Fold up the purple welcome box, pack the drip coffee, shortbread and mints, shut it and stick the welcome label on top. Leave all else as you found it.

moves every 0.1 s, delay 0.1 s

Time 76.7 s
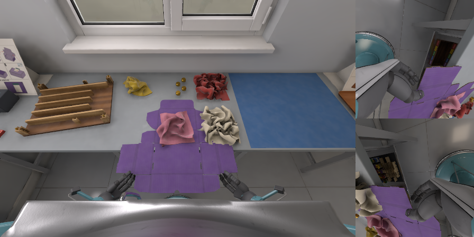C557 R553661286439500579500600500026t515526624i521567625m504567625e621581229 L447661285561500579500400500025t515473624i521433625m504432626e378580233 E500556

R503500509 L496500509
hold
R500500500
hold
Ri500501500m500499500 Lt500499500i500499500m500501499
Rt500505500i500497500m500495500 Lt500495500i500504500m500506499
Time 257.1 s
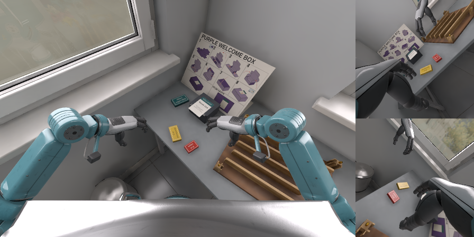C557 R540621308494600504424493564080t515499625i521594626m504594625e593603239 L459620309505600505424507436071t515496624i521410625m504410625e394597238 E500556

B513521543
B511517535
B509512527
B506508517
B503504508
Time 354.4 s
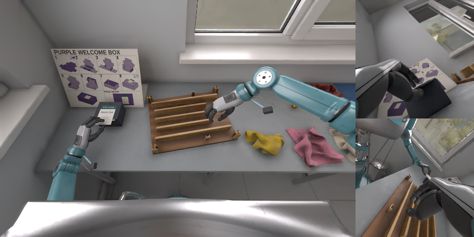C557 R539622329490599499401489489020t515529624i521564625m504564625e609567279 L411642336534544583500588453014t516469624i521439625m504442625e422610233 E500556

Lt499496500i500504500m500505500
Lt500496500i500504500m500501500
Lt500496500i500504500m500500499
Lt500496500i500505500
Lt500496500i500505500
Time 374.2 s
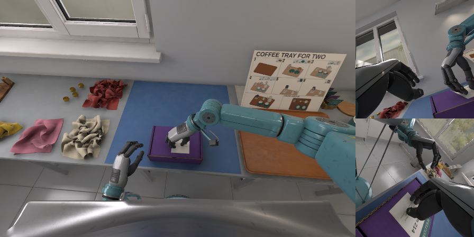C557 R501640307500600501401500489019t514530624i521564626m504564625e589579286 L465625297539548579513582444018t515470625i521437625m504437625e395593210 E500556

R514502497
Rt501497501
Rt501497501m500499500
Rt501497501
R502502502t501497501
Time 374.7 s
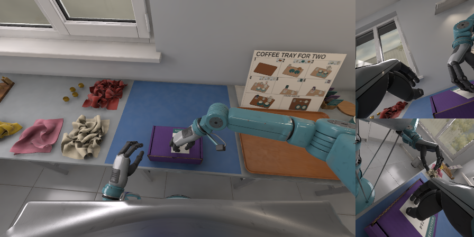C557 R505640305499600500401499489019t515530624i521564625m504565625e594578284 L465625297539548579513582444018t515470625i521437625m504437625e395593210 E500556

R502502511
R503501521t500496501m499500500
R503501530
R503501534t497496500
R503501532t496496500
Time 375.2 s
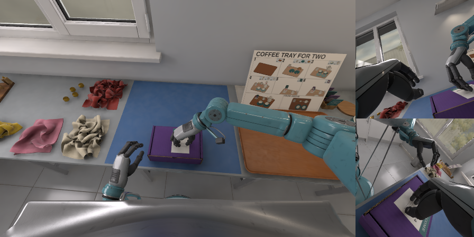C557 R506640314500600500401500489020t518530625i521564625m504564625e590577287 L465625297539548579513582444018t515470625i521437625m504437625e395593210 E500556

R503501528t495497500
R502502517m501501500
Rt496498500
Rt495499500
R501502502
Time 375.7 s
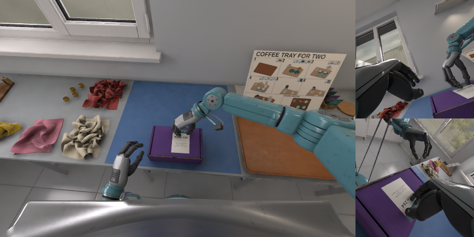C557 R507639322500600500401500489021t517528624i521564625m504564625e588576289 L465625297539548579513582444018t515470625i521437625m504437625e395593210 E500556

R501501502t495495500i500504500m500505500
R501497502t496488500i500509500m500512500
R502492501t497486500i500509500
R503488500500500500500t501492500m500506500
R505485499t503499500m500501500
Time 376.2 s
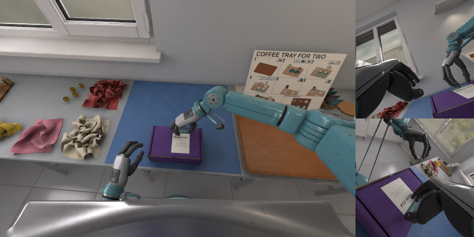C557 R507636323500600500401500489043t512516624i521573625m504575625e589575289 L465625297539548579513582444018t515470625i521437625m504437625e395593209 E500556

R517477495t503503500
R531470489
R541471484e542480484 L501500500
R546478481e543480478
R549486480
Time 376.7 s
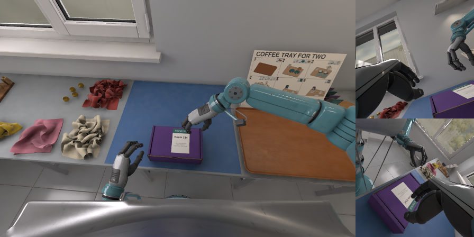C557 R521624317500600501401500490041t515519624i521574625m504575625e601569285 L465625297539548579512582444018t515470625i521437625m504437625e395593210 E500556

R551491480
R552494480 L500500500
R550496482
R544498484
R536499487
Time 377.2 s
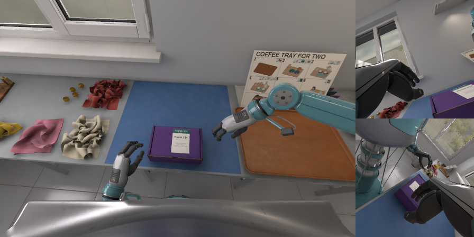C557 R548620307500600500401500490040t515519624i521574625m504575625e622560267 L465625297539548579513582444018t515470625i521437625m504437625e395593210 E500556

R521500492
R507500498
hold
hold
hold
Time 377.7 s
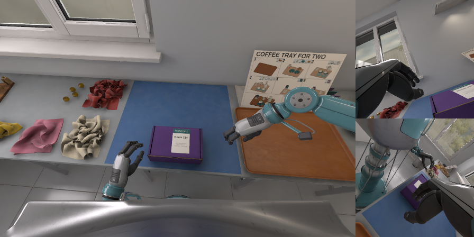C557 R556620304500600500401500489040t515519624i521574625m504575625e627556260 L465625297539548579513582444018t515470625i521437625m504437625e395593210 E500556

hold
L486497499t500506500i500494500m500494500
L471493497t500511500i500489500m500488500
R500500500 L461490496
L458489497
L461489497
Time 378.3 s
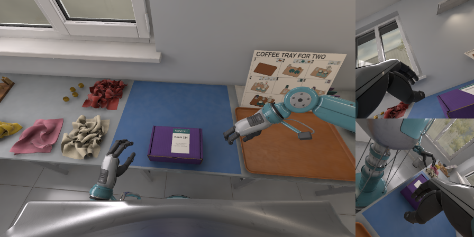C557 R556620304500600500401500489040t515519624i521574625m504575625e627556260 L453622296539548579512582444037t515479625i521427625m504427625e383582210 E500556

L467491497e477472509
L481495499
L494499500
hold
hold
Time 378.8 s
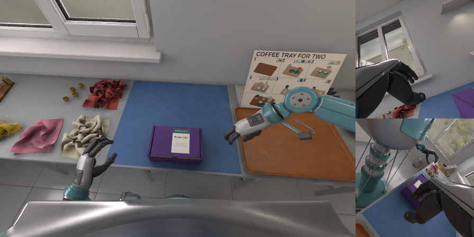C557 R556620304500600500401500489040t515519624i521574625m504575625e627556260 L441619295539548579512582444040t515481625i521426625m504426625e377575213 E500556

L500500500
hold
hold
hold
hold
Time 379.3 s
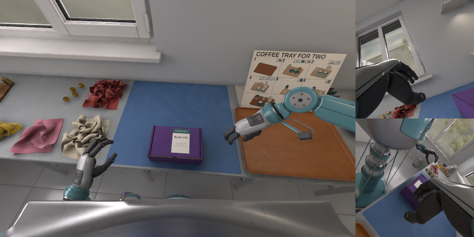C557 R556620304500600500401500489040t515519624i521574625m504575625e627556260 L441619295539548579512582444040t515481625i521426625m504426625e377575213 E500556

hold
hold
hold
hold
hold
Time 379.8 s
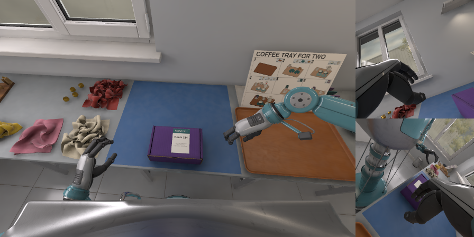C557 R556620304500600500401500489040t515519624i521574625m504575625e627556260 L441619295539548579512582444040t515481625i521426625m504426625e377575213 E500556

done
